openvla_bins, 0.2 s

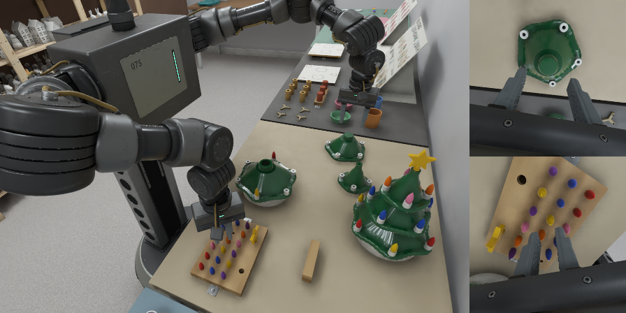R -29 195 658, 8 77 64, -95 25 -18, 21. L 398 -120 907, 8 77 63, -87 -26 43, 56. Base. Camera 1460, -8 -77 -63

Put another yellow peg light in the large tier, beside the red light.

127 147 138 127 126 127 49 128 128 128 128 128 128 130 128 128 128
